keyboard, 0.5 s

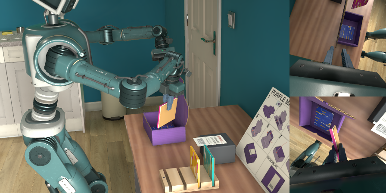R 65 570 1544, -12 97 22, 72 24 -65, 9. L 82 524 1878, 12 86 -49, -98 3 -20, 26. Base. Camera 1520, -2 32 95, 100 5 0

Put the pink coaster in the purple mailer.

R> a12 f9 w134 i6 e31 j8 x9
